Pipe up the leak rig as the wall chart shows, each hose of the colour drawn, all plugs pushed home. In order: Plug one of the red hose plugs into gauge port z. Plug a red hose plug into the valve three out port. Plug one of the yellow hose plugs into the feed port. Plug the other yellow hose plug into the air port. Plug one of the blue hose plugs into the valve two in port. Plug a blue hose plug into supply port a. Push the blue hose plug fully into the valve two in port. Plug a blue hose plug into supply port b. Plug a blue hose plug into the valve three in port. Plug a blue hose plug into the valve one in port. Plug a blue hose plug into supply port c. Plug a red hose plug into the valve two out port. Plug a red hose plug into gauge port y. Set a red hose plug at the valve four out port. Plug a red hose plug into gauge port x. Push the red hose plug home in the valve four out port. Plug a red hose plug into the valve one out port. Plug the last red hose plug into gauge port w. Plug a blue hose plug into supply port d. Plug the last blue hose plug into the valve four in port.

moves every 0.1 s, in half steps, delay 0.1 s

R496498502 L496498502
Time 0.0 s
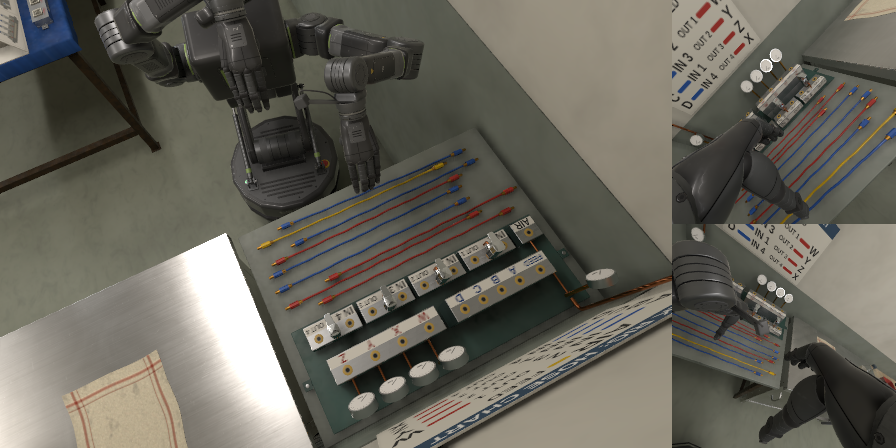C568 R449670396500600500522500403096t515488623i521606624m504606625r487607622l472604602e374659425 L498711367500600500477500597096t515512623i521394624m504394625r487393622l472396602e531705445

R498494503 L498494503
R497486505e503492499 L498484503e495498497
R495474507498500499500e502482501 L497470505498500499500e492492494
R494464508e501472503 L497460505e490482498
R495458507e504466505 L497456505e487472501
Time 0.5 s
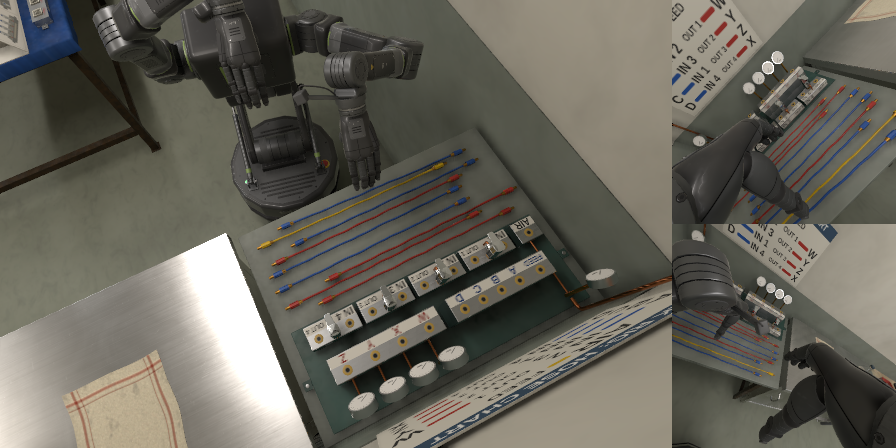C568 R449665397500600500522500403096t515488623i521606624m504606625r487607622l472604602e374656425 L498706367500600499477501597096t515512623i521394624m504394625r487393622l472396602e530703444

R497450505e506458509 L496450502e484464501
R497444501e508456513 L496444502e483460500
R497446501e508456513 L496444502e483460500
R497452501e505458511 L499450502498500499500e488460504
R497456501498500499500e502458508 L497456501e490460508
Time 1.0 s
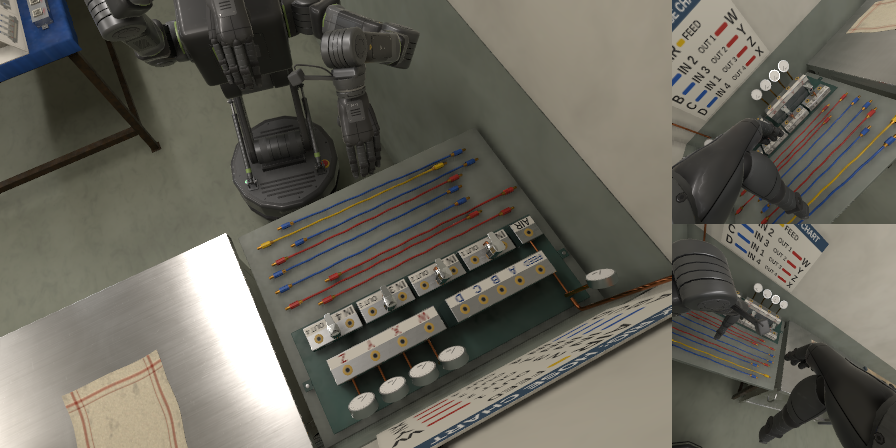C568 R449652398500600500522500403096t515488623i521606624m504606625r487607622l472604602e375646428 L498693368500600499478501597096t515512623i521394624m504394625r487393622l472396602e526694444

R497456501e502460508 L497456501e489460505
R496454502e505460511 L497456501500500500500e488460504
R497458501e506462509 L497456501e489462502
R497462501e503464507 L497462501e491466503
R497464501e502464504 L497462501e491466503
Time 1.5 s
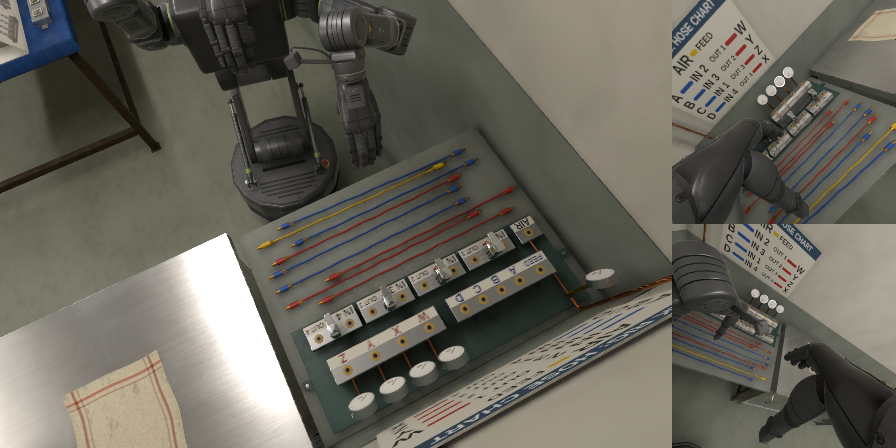C568 R449641397500600499522499403096t515488623i521606624m504606625r487607622l472604602e376634431 L498682368500600499478501597096t515512623i521394624m504394625r487393622l472396602e523682445

R497462501e504462505 L499462502e492466504
R497456501500500500500e506460509 L497456501e491462503
R496458502e505460506 L496458502e489462502
R496458502e505462506 L496458502e490462500
R497462501e502464504 L497462501500500500500e492464502
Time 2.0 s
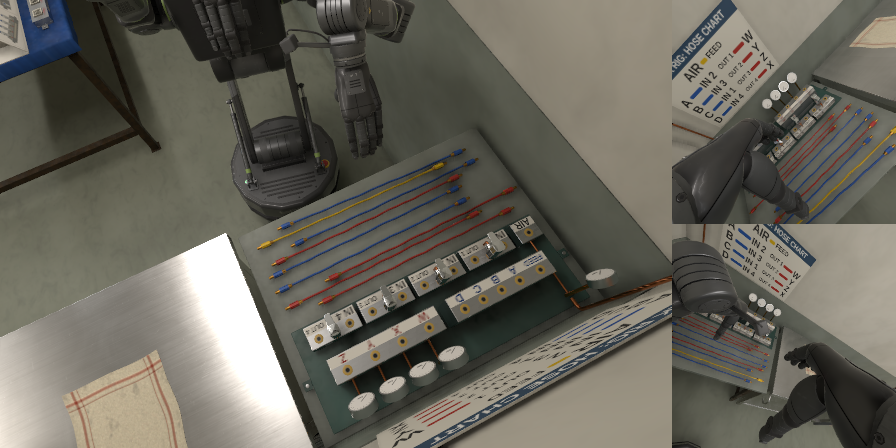C568 R449631397500600500522500403096t515488623i521606624m504606625r487607622l472604602e376626433 L498673368500600499478501597096t515512623i521394624m504394625r487393622l472396602e521674446

R497462501500500500500e505462503 L498462499e490464500
R497460501e505462503 L497458501e491464499
R497458501e505460503 L497456501e491464499
R497458501e503460502 L497460501e491464499
R497458501e503460502 L497460501e493464500
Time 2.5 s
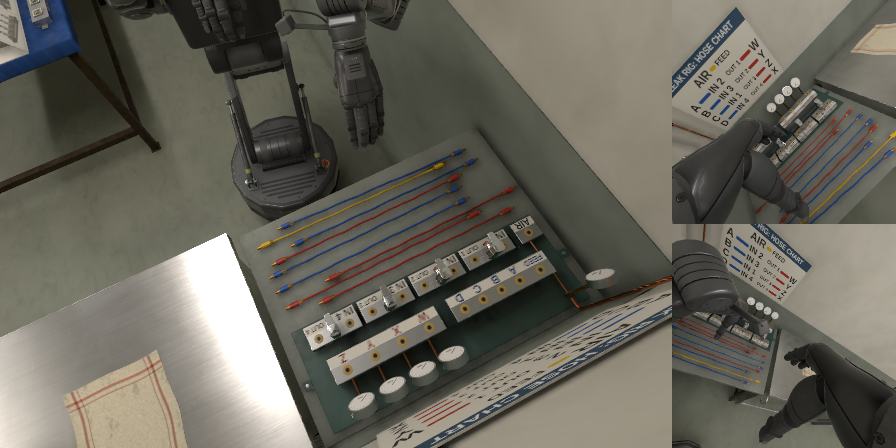C568 R449620397500600500522500403096t515488623i521606624m504606625r487607622l472604602e377614434 L498661367500600499478501597096t515512623i521394624m504394625r487393622l472396602e518663446

R497458501e503460502 L497458501e492464497
R497458501e503460502 L499458502e491464496
R497458501e504462501 L496458502e491466496
R497462501e501464498 L496462502503500499500e492470494
R496470502e497464493 L496468502e493474495
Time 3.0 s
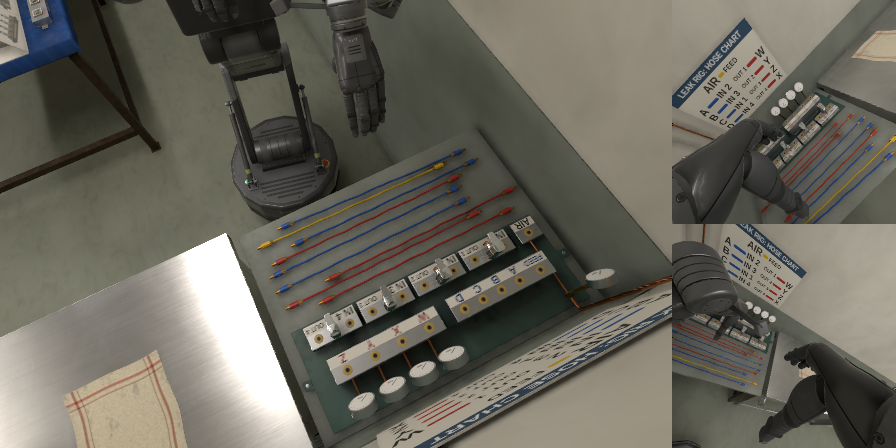C568 R449611396500600500522500403096t515488623i521606624m504606625r487607622l472604602e378605434 L499652367500600499478501597096t515512623i521394624m504394625r487393622l472396602e517656446

R494478501500500500500e496472492 L497478501500500500500e496484495
R494488501e499488494 L497488501e496498495
Re503498499
hold
hold
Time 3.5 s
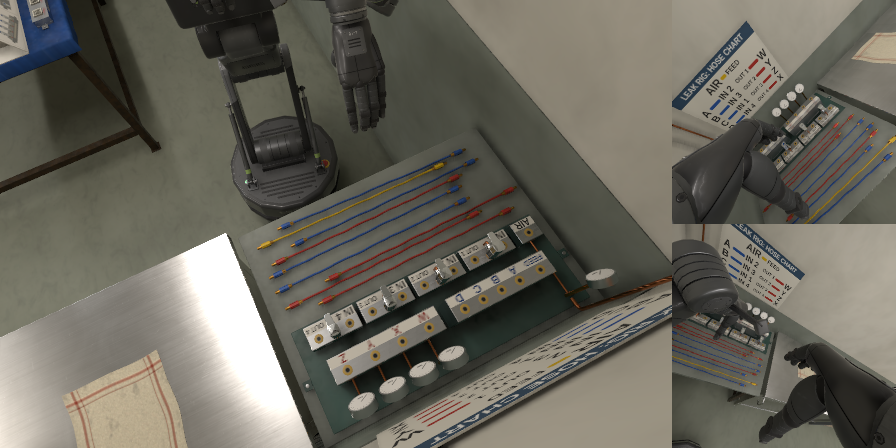C568 R449608396500600500522500403096t515488623i521606624m504606625r487607622l472604602e376600433 L499649366500600500478500597096t515512623i521394624m504394625r487393622l472396602e516652444

hold
hold
R497498501501500498500
R501502498502500497500
R509504497503500492500
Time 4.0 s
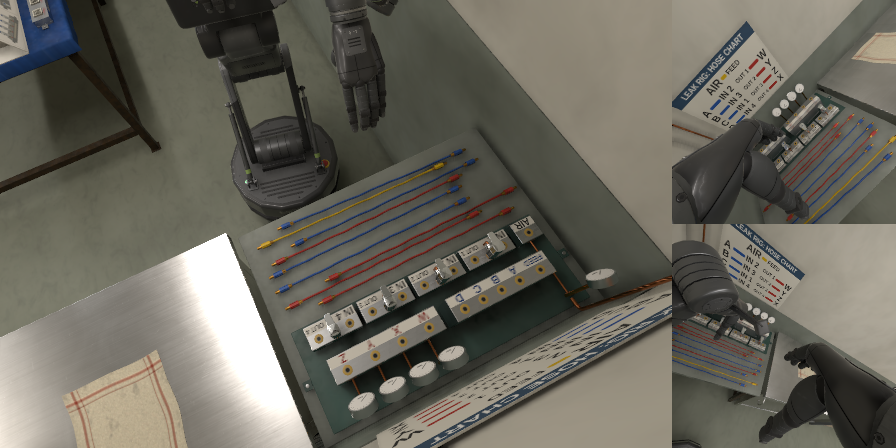C568 R449607396500600500522500403096t515488623i521606624m504606625r487607622l472604602e377600433 L499649367500600500478500597096t515512623i521394624m504394625r487393622l472396602e515652444

R516508494503500485500
R520512492505500479500
R527516489507500473500
R535518488510500468500
R540520489513500463500
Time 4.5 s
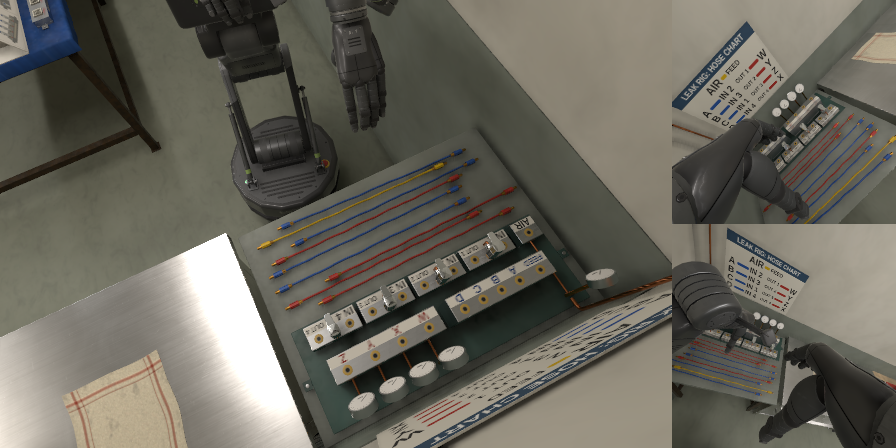C568 R456611394517598505523501403096t515488623i521606624m504606625r487607622l472604602e375603429 L499649367500600500478500597096t515512623i521394624m504394625r487393622l472396602e515652444

R545518492518502457500e482530466
R546516493524504451500e477534462
R546512498529504447500e477542460
R544508499534504441500e472550456
R542502502541504438500e471556458
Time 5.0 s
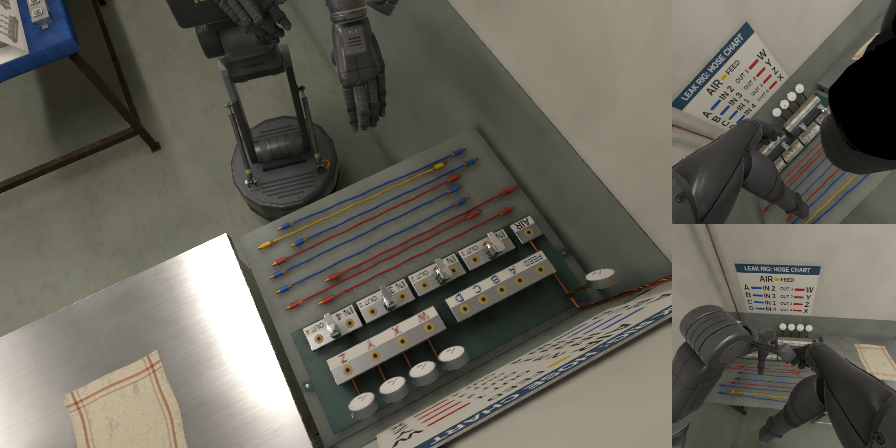C568 R471615392556580523523512403096t515488623i521606624m504606625r487607622l472604602e370612420 L499649367500600500478500597096t515512623i521394624m504394625r487393622l472396602e516652444

R535494505547506435500e469562457
R526484508554506433500e465566459
R513476509561502433500e463570462
R499466509568500430500e461576465
R483456507571496430500e460576470
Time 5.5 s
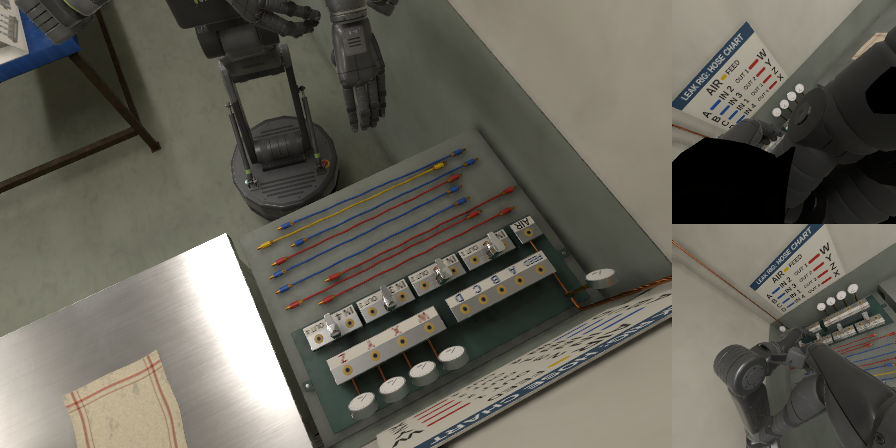C568 R480610394587518545535541416096t515488623i521606624m504606625r487607622l472604602e362627409 L499649367500600500478500597096t515512623i521394624m504394625r487393622l472396602e516652444

R468448504575492430500e461576475
R450440499579490428500e460576480
R432438489579488428500e459574486
R417440476578488430500e460568491
R401446460579488428500e463572494
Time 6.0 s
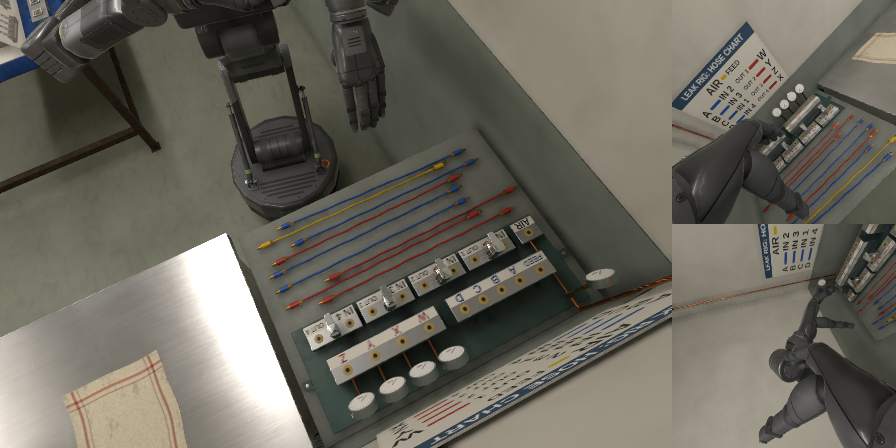C568 R468593392569436533572554456096t515488623i521606624m504606625r487607622l472604602e351646403 L499649367500600500478500597096t515512623i521394624m504394625r487393622l472396602e516652445

R391458444581492429500
R384474429578496433500
R384500417579498435500e471566504
R385524410580502441500e471566507
R389550408581506447500e469558510
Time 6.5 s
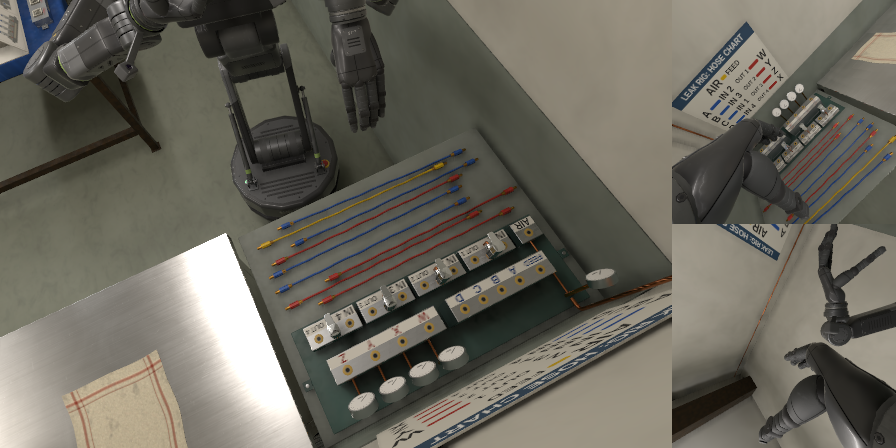C568 R438586372517405473597521489096t515488623i521606624m504606625r487607622l472604602e340661403 L498649367500600500478500597096t515512623i521394624m504394625r487393622l472396602e516652445

R392576410582512452500e468548512
R399598420581514457500e469542513
R409616435578514464500e470542516
R418626450577516470500
R427636469576516475500
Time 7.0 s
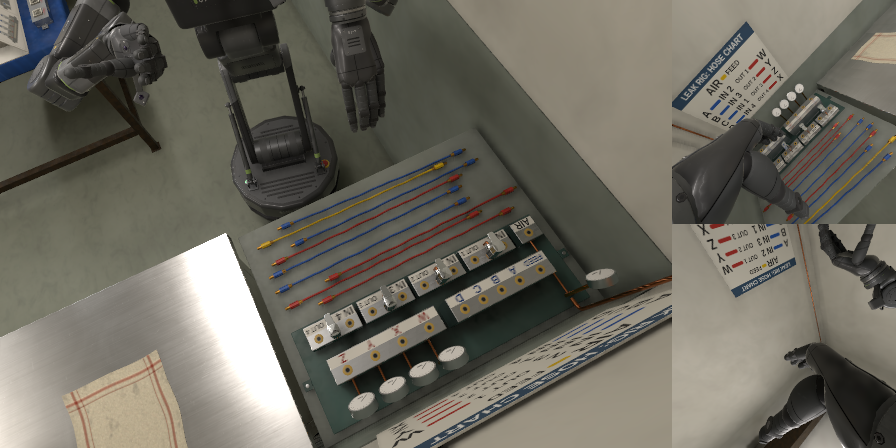C568 R410612348481449416598492483096t515488623i521606624m504606625r487607622l472604602e330673407 L498649367500600500478500597096t515512623i521394624m504394625r487393622l472396602e516652444

R433642485574518478500
R440640499571518481500
R445640513570516483500e473524518
R450632526566516482500e473516518
R455626537563518480500e477510516
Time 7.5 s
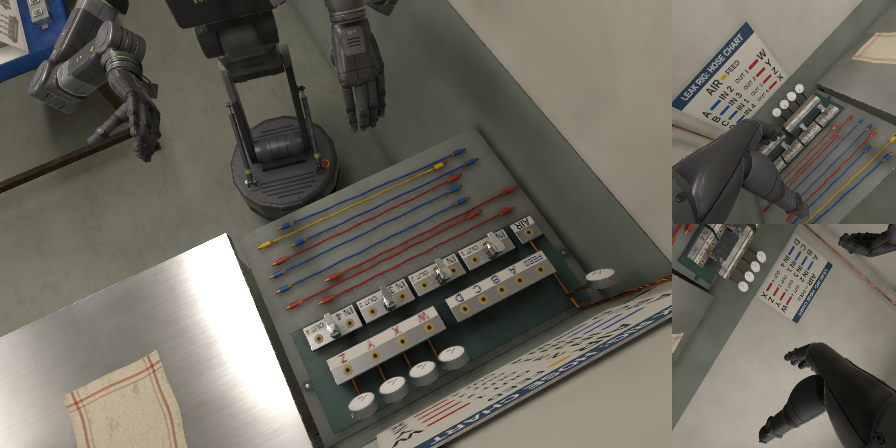C568 R393652346464514408593493463096t515488623i521606624m504606625r487607622l472604602e323681412 L498649367500600500478500597096t515512623i521394624m504394625r487393622l472396602e516652445

R462612541558520479500e481510514
R470596540551520479500e485510511
R476572535541518480500e489506509
R482556529531516483500e493504507
R486542524525514485500e494502505
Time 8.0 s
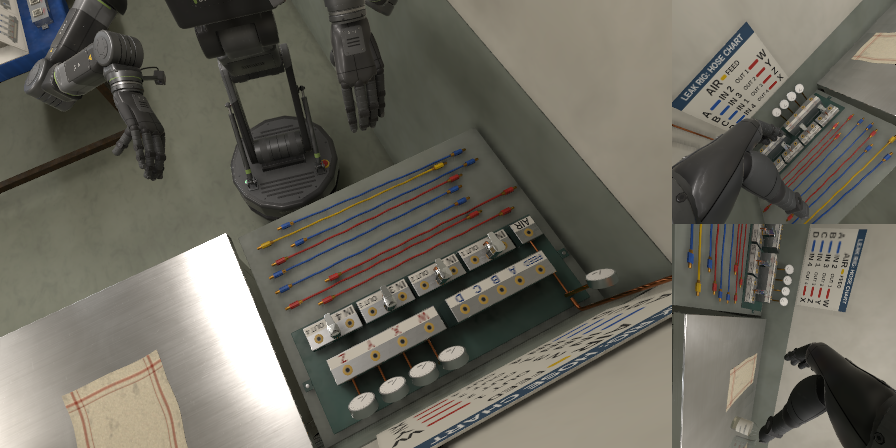C568 R384679356457558431584498446096t515488623i521606624m504606625r487607622l472604602e317684416 L498649367500600500478500597096t515512623i521394624m504394625r487393622l472396602e516652444

R491530520520512489500e496498502
R494518515513508492500
R496508509507506497500
hold
hold
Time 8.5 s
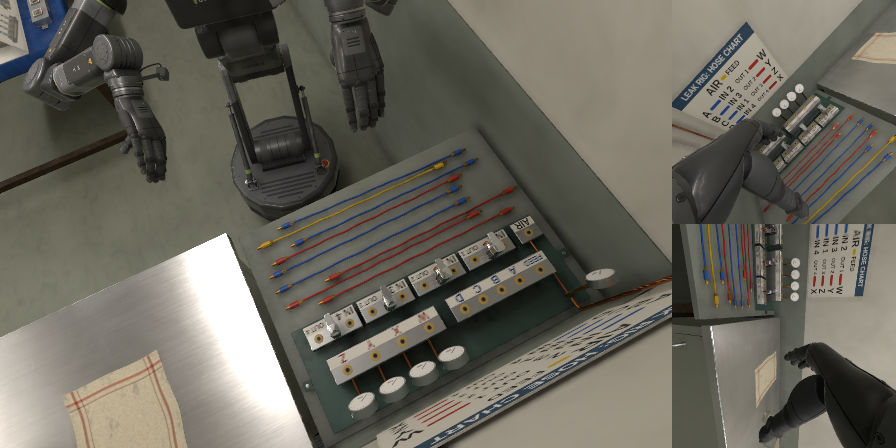C568 R382686360456569443580500439096t515488623i521606624m504606625r487607622l472604602e315685417 L498649367500600500478500597096t515512623i521394624m504394625r487393622l472396602e516652444

hold
hold
hold
R499496504
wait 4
Ri499500500m500487500r500495501
Ri496500500m500461491r500472499l501485506
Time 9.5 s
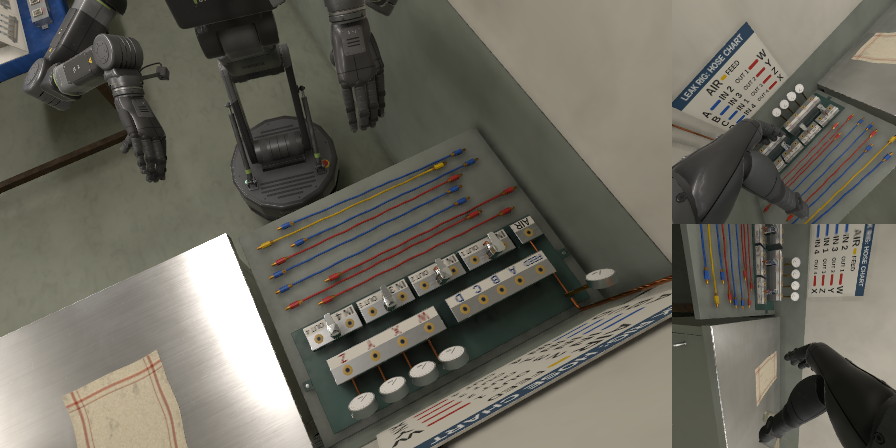C568 R382686360456569443579500439096t515488623i521606624m504606625r487607622l472604602e315685417 L498649367500600500478500597096t515512623i521394624m504394625r487393622l472396602e516652444

Ri495500500m501444468r501440477l505454502
Ri496500500m502454454r502442452l507437477
Rm502478461r505467448l506454454
Rr503493469l504482458
Rm500499493r500500492
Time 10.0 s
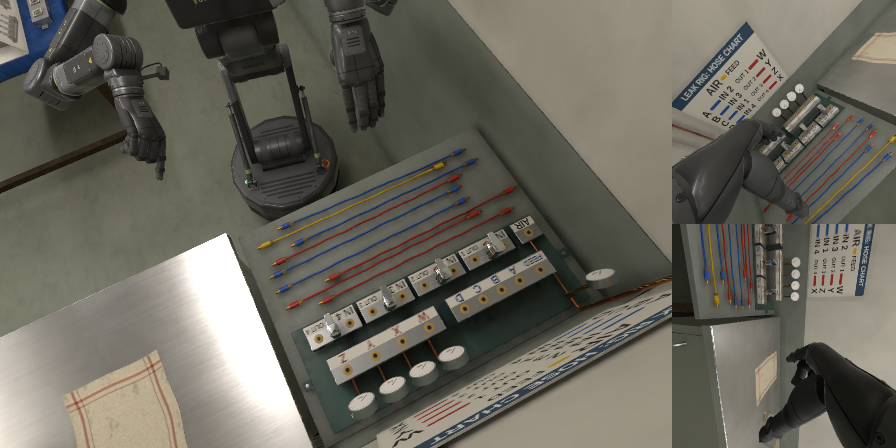C568 R382686360456569443579500439072t515488623i516605624m506544578r490540572l478537572e315685417 L498649367500600500478500597096t515512623i521394624m504394625r487393622l472396602e516652444

Rr500500498l501500496
Rm500500499r499500498l500501498 L501500503
Rl500500499 L501508503501500496500
L501526503501502491500
Rl500500499 L501548503503504485500e501536496
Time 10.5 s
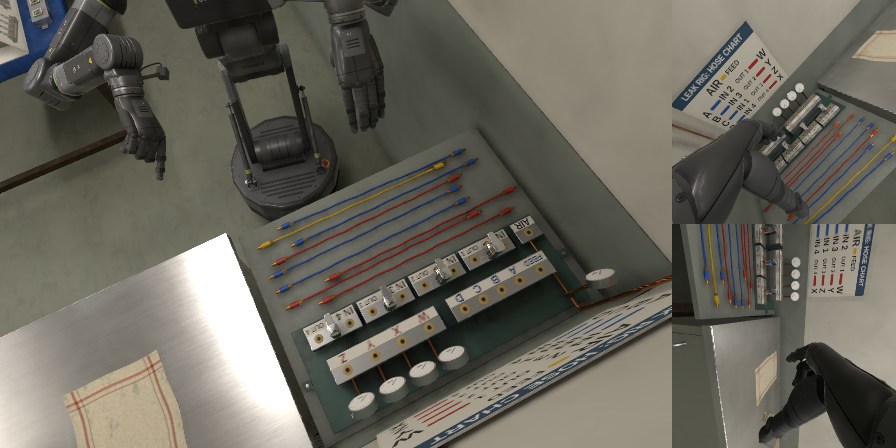C568 R382686360456569443579500439072t515488623i516605624m506544574r490540567l479539560e315685417 L498650367502600500478500597096t515512623i521394624m504394625r487393622l472396602e516653445

Re497498501 L501568506504506476500e501554498
L499584509505508472500e505564503
L497602515507512466500e504580508
L493610524506514463500e504588512
L489614534505518462500e504594519
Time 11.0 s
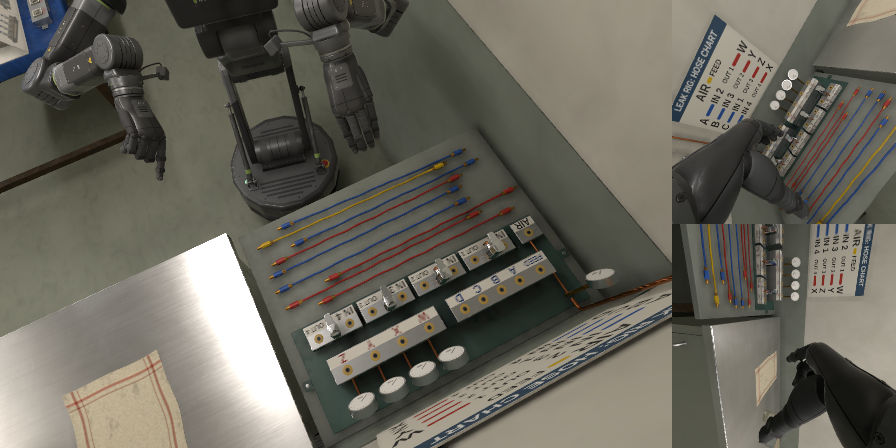C568 R382686360456569443579500439072t515488623i516605624m506544574r490540566l478539560e315684417 L499672369526596504485500599096t515512623i521394624m504394625r487393622l472396602e517667445

L485612543505520462500e502598528
L478606553502520462500e499598536
L474598562502520465500e499594543
R501498503 L472588568500522468500e497590549
L471574570499520473500e496580551
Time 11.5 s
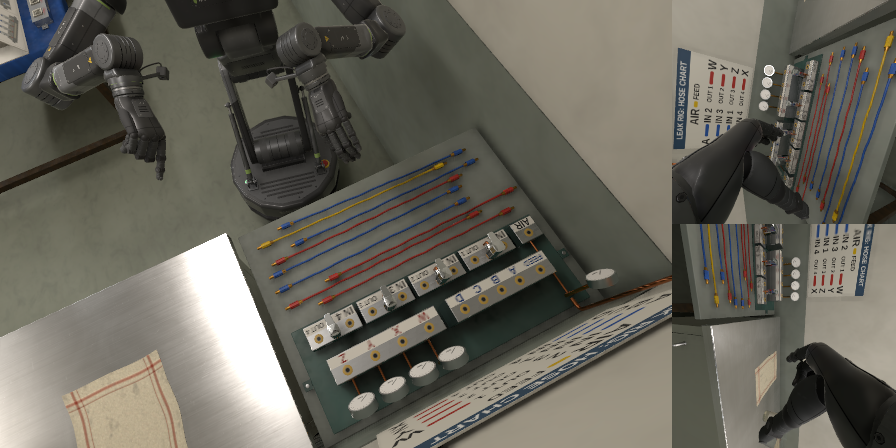C568 R382686360456569443579500439072t515488623i516605624m506544574r490540566l478539560e315684417 L495699381557582498503500600096t515512623i521394624m504394625r487393622l472396602e518692454

L470562572499518477500e495570550
L473546567498516482500e494558547
L478534560499514487500e495548543
L482522551498510492500e495536535
L487516540499506494500e496526527
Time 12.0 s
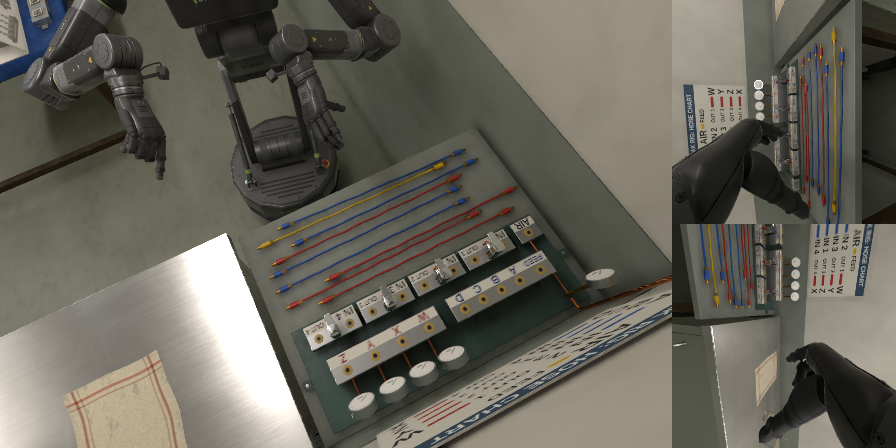C568 R382686360456569443579500439072t515488623i516605624m506544574r490540566l478539560e315684416 L488712397569571487519500598096t515512623i521394624m504394625r487393622l472396602e517710467

L493508524501504496500e497514515
hold
L499498502500500500500
hold
hold
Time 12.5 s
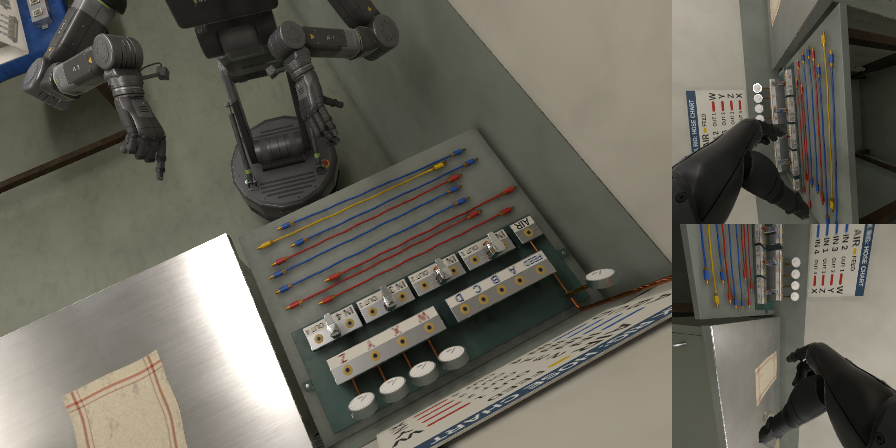C568 R382686360456569443579500439072t515488623i516605624m506544574r490540566l478539560e315684416 L487714401570570485521500598096t515512623i521394624m504394625r487393622l472396602e516713471

L501498503
hold
L501498506
hold
hold
L501496503
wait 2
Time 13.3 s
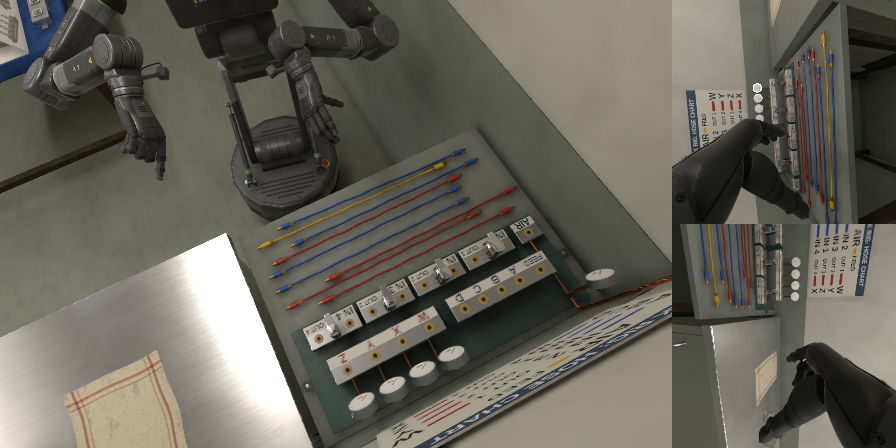C568 R382686360456569443579500439072t515488623i516605624m506544574r490540566l478539560e315684416 L487714401570570485521500598096t515512623i521394624m504394625r487393622l472396602e516713471

hold
Li498500500m500512501r500507501l500501500
Li496500500m500543488r500533498l502518507
Li495500500m501558464r501561474l505549500
Lm502543455r502554453l507562474
Li498500500m502519466r499529452l504543454
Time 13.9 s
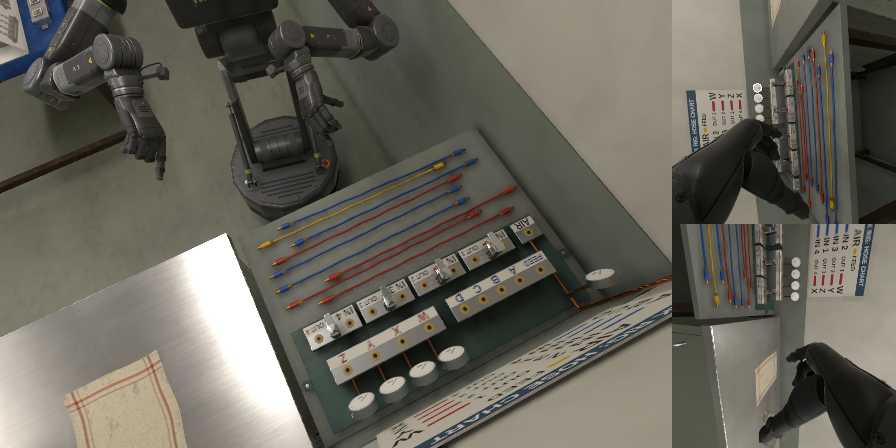C568 R382686360456569443579500439072t515488623i516605624m506544574r490540566l478539560e315684416 L487714401570570485521500598076t515512623i517395624m505447602r490444608l475433608e516713471

Lr500507473l502515462
Lm500502493r501501489
Lm500500495r501500495
Lm500500497r501500498l501500498 B502500500
Lr501500498 B508502499
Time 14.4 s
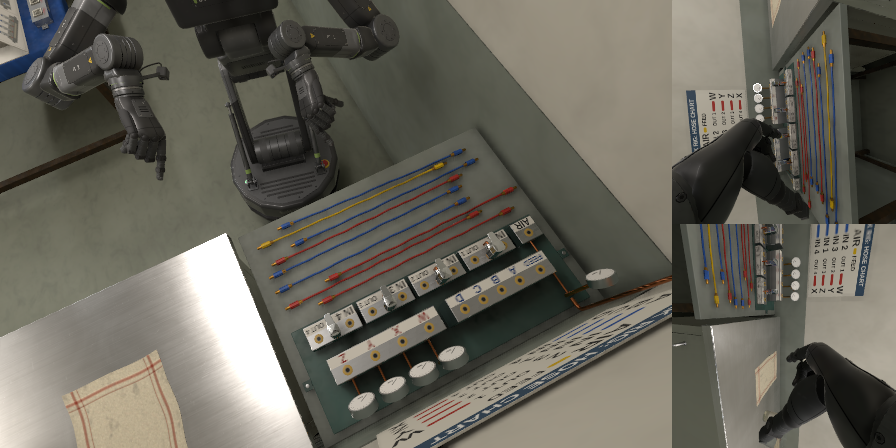C568 R382686360456569443579500439072t515488623i516605624m506544574r490540566l478539560e315684416 L487714401570570485521500598072t515512623i515394624m506456575r490460567l479461563e516713471

Lr500500499l500500498 B518505497
Ll500500498 B528507495
B537509493
B545511492
B552513491
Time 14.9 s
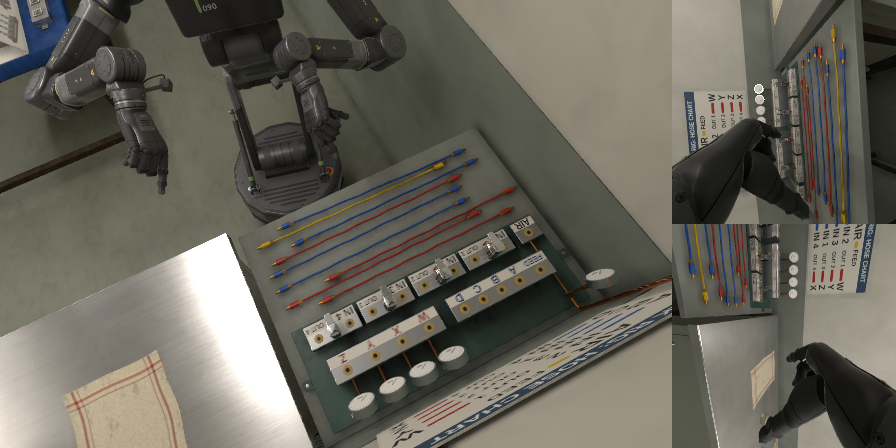C568 R386686347455569443578500438072t515488623i516605624m506544574r490540566l478539560e321684404 L492713386570569483523500597072t515512623i515394624m506456574r490460566l479461560e523713454

B556513490
B560514489
B561514489
L500500500 B560514489
B558514490
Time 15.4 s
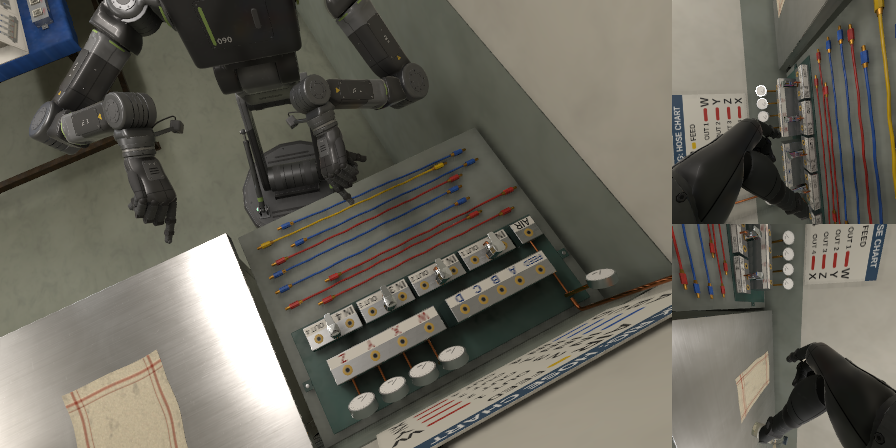C568 R394686321453569445576500435072t515488623i516605624m506544574r490540566l478539560e329684384 L501714357569570481527500596072t515512623i515394624m506456574r490460566l479461560e533713428

B553513490
B548512491
B542510492
B533508495
B524506496
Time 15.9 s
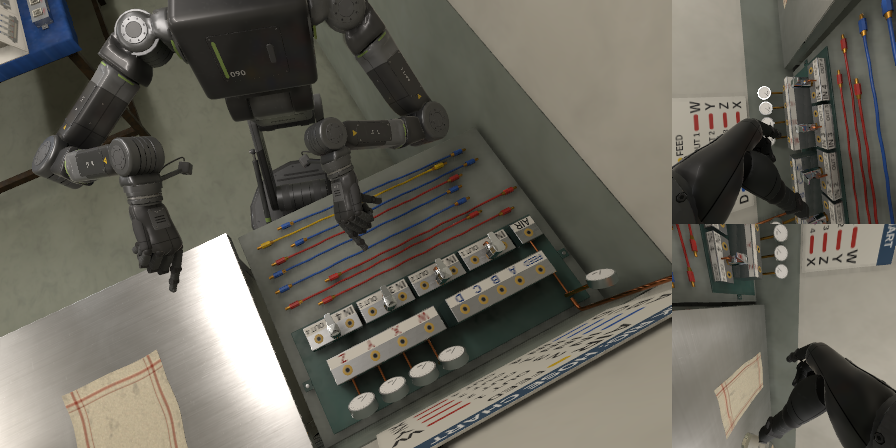C568 R400686298451569447574500433072t515488623i516605624m506544574r490540566l478539560e338684362 L508714330568570479530500595072t515512623i515394624m506456574r490460566l479461560e543714398

B514504497
hold
hold
hold
hold
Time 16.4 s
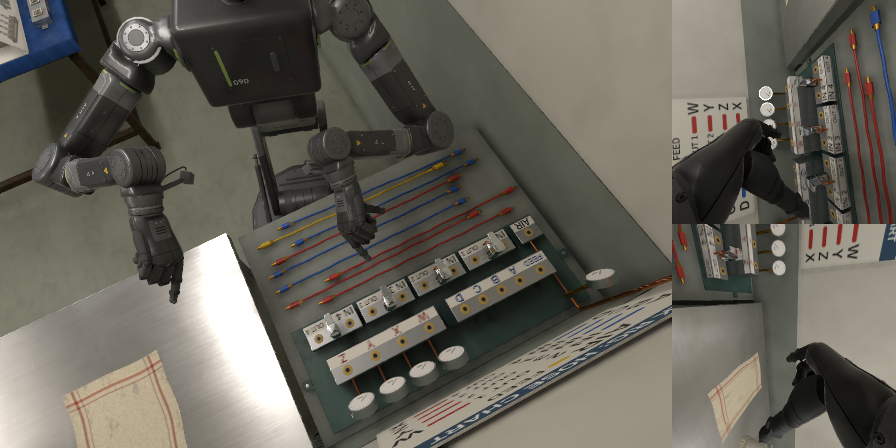C568 R401686295451569447573500432072t515488623i516605624m506544574r490540566l478539560e340684356 L509713326568570478530500595072t515512623i515394624m506456574r490460566l479461560e545714391

hold
hold
hold
hold
hold
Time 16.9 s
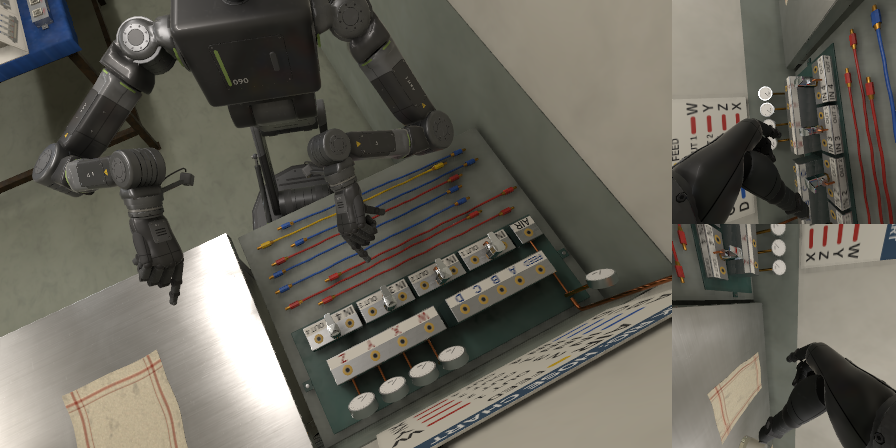C568 R401686293451569447573500432072t515488623i516605624m506544574r490540566l478539560e340684356 L509714325568570478530500595072t515512623i515394624m506456574r490460566l479461560e545713391

E495506
E476526
E450556
E427581
E420588
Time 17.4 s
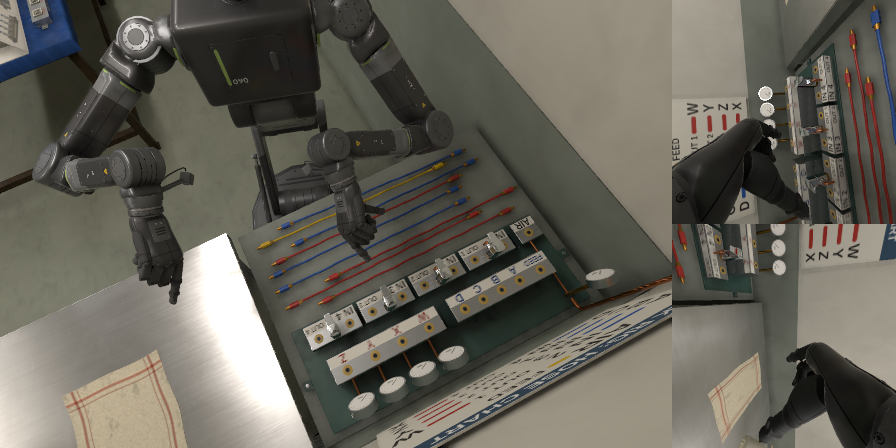C568 R401686294451569447573500432072t515488623i516605624m506544574r490540566l478539560e340684356 L509714325568570478530500595072t515512623i515394624m506456574r490460566l479461560e545713391

E435572
hold
hold
hold
hold
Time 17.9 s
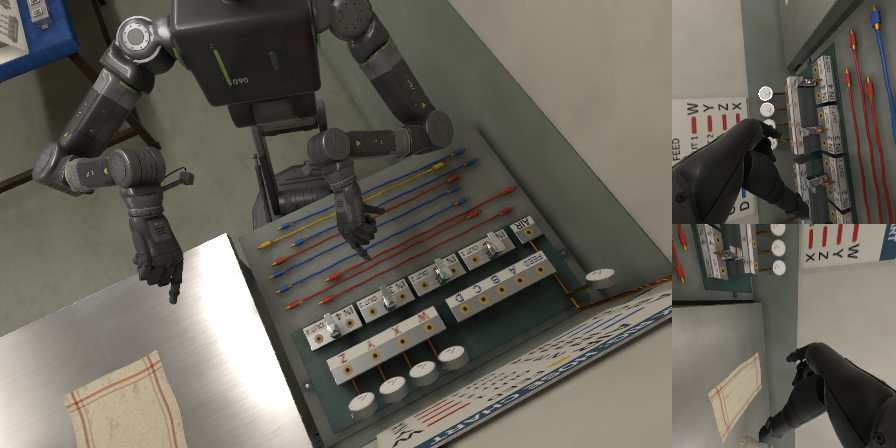C568 R401686294451569447573500432072t515488623i516605624m506544574r490540566l478539560e340684356 L509714325568570478530500595072t515512623i515394624m506456574r490460566l479461560e545713391

hold
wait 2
R522522503500504500500t500505501i499490501 L527512513500492500500t500495501i500504501
R546546502500508500500t500510501i499485501 L554526523500482500500t500490502i500510502
R566568504500510500500t500512501i500485501 L578538534500476500500t500489501i500512501
R576574505500512500500t500513500i500487500 L588542537500472500500t500487500i500513500
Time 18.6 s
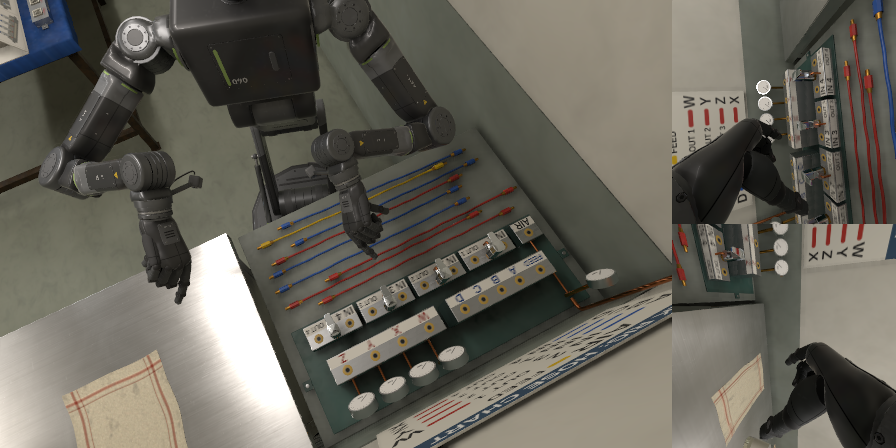C568 R405691294450570449572500430062t515493624i515595625m506544574r490540566l478539560e344687354 L514716327570570483525500597064t515507624i515400625m506456574r490460566l479461560e548714395

R578580506500514500500t500512500i500487500 L592544540500470500500t500490500i500511500
R578580504498514500500t500513500i500488500 L592546540500470500500t500489500i500512500
R574580503498514500500t500513500i500488500 L590544539500472498500t500488500i500512500
R576582505500512500500t500511500i500488500 L590544539500472498500t500489500i500512500e540478564
R574580505500512500500t500510500i500489500 L590544539498470500500t500490500i500512500
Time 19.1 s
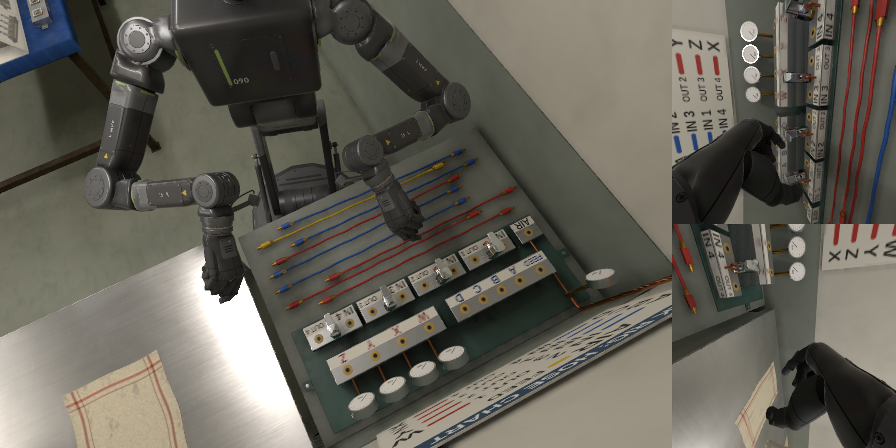C568 R425712295444569455562500422032t515513624i515575625m506544574r490540566l478539560e363699350 L538728338572570501499500600036t515489625i515420625m506456574r490460566l479461560e558713413

R574582503500512500500t500509500i500495500 L592546540498470500500t500491500i500512500
R574580503498514500500t500510500i500497500e582528504 L590544539500470500500t500491500i500505500
R576582503498514500500t500509498i501488497m500500499r500500499l501500499 L590544539500470500500t500497500
R574580503498512500500t499500500i500499500m499500500l501500500 L590544537500472498500t500489497i501513496m500500499r500500499l500499498
R572580503500512498500t500501500i500499500m500500501 L588542537500472498500t500498500i500503500m499500500r501500500l500500499
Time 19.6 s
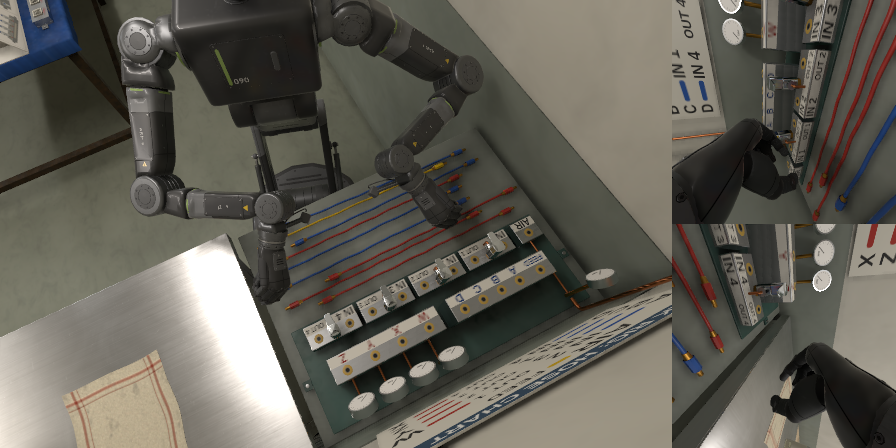C568 R445734295438569462552500415011t515528624i515563625m506544574r490540566l479539560e385708351 L562741349569570520473500596016t515476625i516433626m506456574r490460566l479461560e566707428

R560568503500510498500t501516496i502488496m500500498r500501498l500501499 L574534534500476500500t500495499i500504499m500500499r501500500
R546552504500508498500t500501500i499503500m501500500r500501500l500501500 L557528527500480500500t501483495i502514495m500500498r500500498l501500498
R524528501t500497501i499506501r500500501l500500501 L530514516t500499500i499500500m501500500r499500500l501500500
R506508501m500500501 L507502505t501492498i501507498m500500499r499500499l500499499
Rt500497501 Lt499509503i498488504m500500502r500500501l500500501
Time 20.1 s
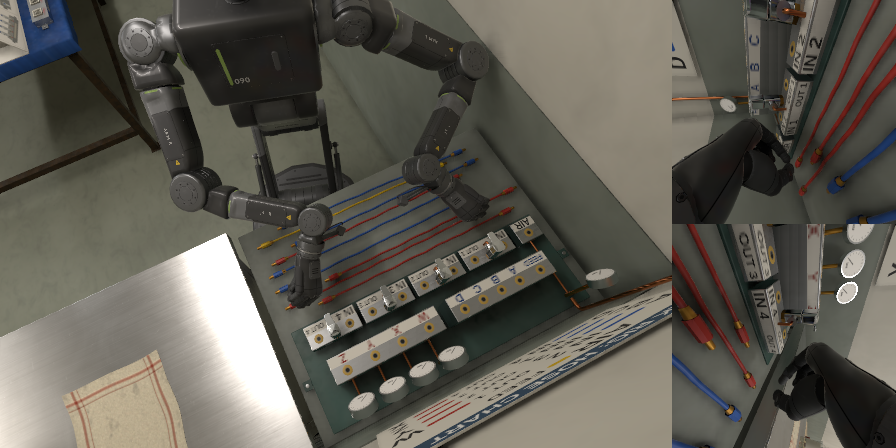C568 R459750296435569468545500411008t515530624i515563625m507544574r490540566l479539560e403712356 L580750357564570532455500589000t516464622i516445623m507456573r490460565l479461559e568703434

Lr500500501l500500501
Lm500500501
hold
L498498500i500499500
R498498500
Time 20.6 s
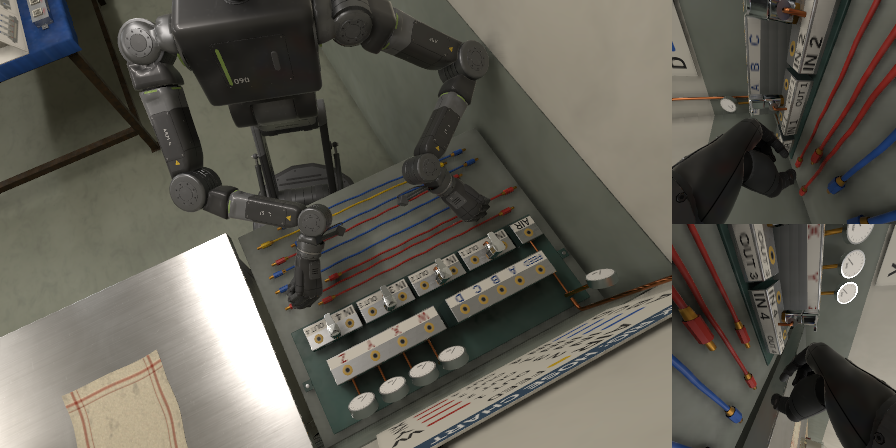C568 R459750296436569468545500411011t515529624i515564625m506544574r490540566l479539560e403712356 L579750356564569532455500589009t515470624i515436626m506456574r490460566l479461559e568703434

hold
hold
hold
L505506505t500495500i500506500
L515516510e507488507
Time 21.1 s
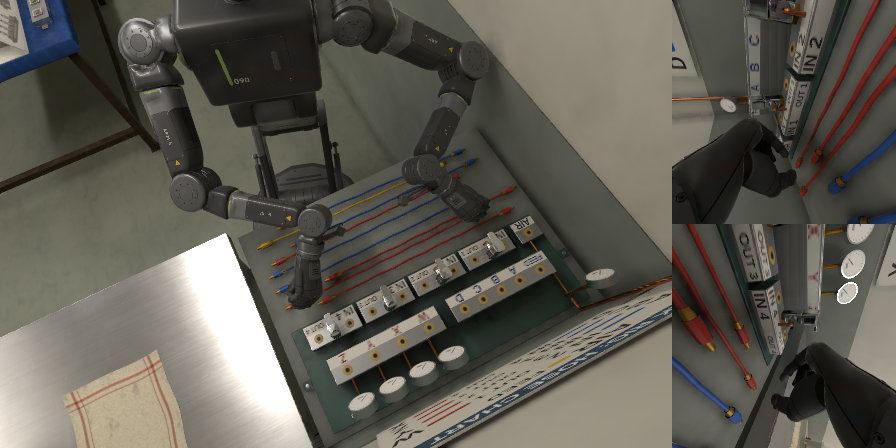C568 R459750296436569468545500411011t515529624i515564625m506544574r490540566l479539560e403712356 L580750356564570532455500589009t515470624i515437626m506456574r490460566l479461559e568704434

L521522513t500495500i500506500
R498500502 L521522511t500495500i501506500
R498518502e502492496 L519520510t500496500i501506500
R496538500e505490495 L519520510t500495500i501507500
R496548498e507490495 L519520510t500495500
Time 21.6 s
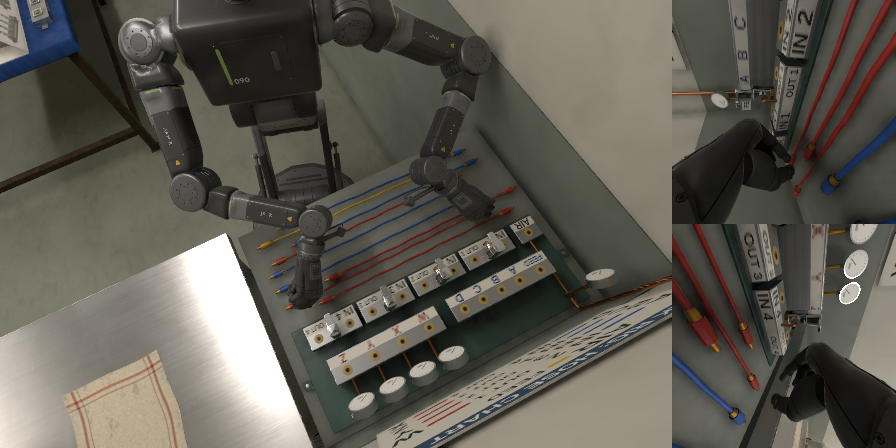C568 R459752296436569468545500411011t515529624i515564625m506544574r490540566l479539560e403711356 L585756359564569532455500589000t515463624i516446626m506456574r490460566l479461559e569702436

R498548500e510494497 L519522510t500495500
R498540502e510500501 L511526507t501495498i501506498
R498530502e510504503 L501528504t501495498m500500498r500500498l500500498
R498522502 L496524501500502500500i500504499m500500497r500500497
R498514502 L498514500t500496499i500501500
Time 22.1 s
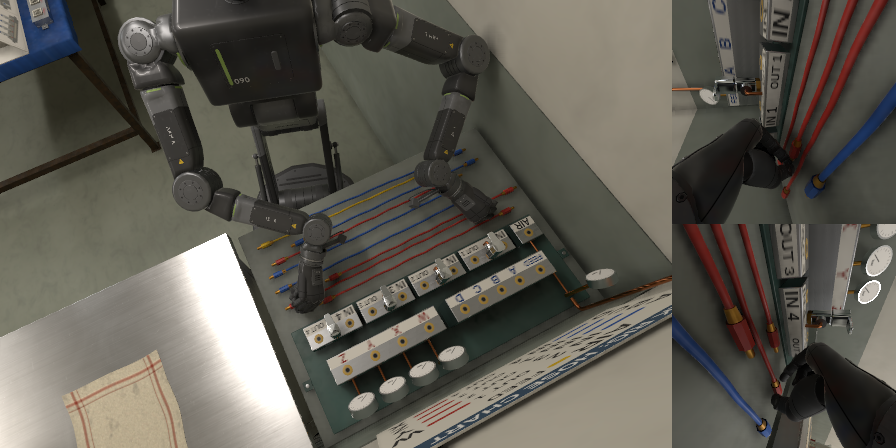C568 R459764296436569468545500411011t515529624i515564625m506544574r490540566l479539560e405711356 L588763360564569532455500590000t514461625i517451625m506456572r490460564l478461558e569703438

L498508502t502485496i502513495r500499499
Lt504468486i506529484m500500498r500499498l501499498
Lt507455472i510542468m500500497r500500497
Lt508454470i511544466m500500497r500500497l501499498
Rt502499500i500500501 Lm500500497r500500497l500500498
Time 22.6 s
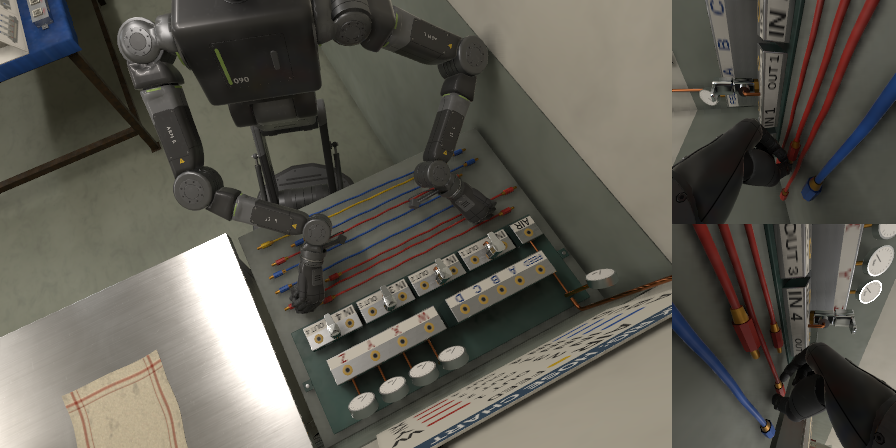C568 R459764296436569467545500411010t514529624i515565625m506544574r490540566l479539560e405711356 L588764360565569531456501590000t510456623i517452625m506456569r490459561l479460556e568703438

Lt512468478i507528475m500500497r500499497l500500498
Lt511477484i504513487m500500499r500500498
Lt508492495i501498501m500502501r500500501l500500501
Rt502500500 Lt505517505i497473513m500501503r500501504
Ri500502500 Lt500531508i495460516m500503506l500501506
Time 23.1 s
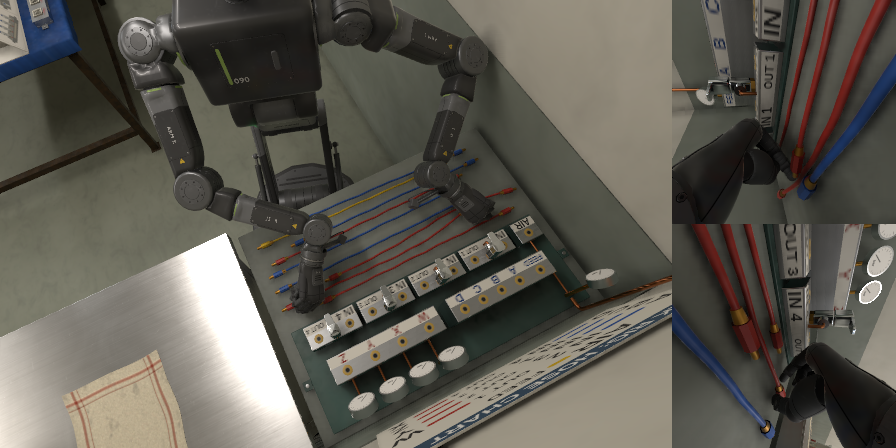C568 R459764296436569467545499411010t514528624i515564626m506544574r490540566l479539560e405711356 L588765361564569532456500590000t510441615i522476611m506453567r490459559l478460554e568703438

Lt499531507i495458515
Li497456511m500501504r500500502
Li497462506m500501502r500500502
Rt502499501 Lt504503501i497472502r500500502
Rt503499501 Li497482500r500500502
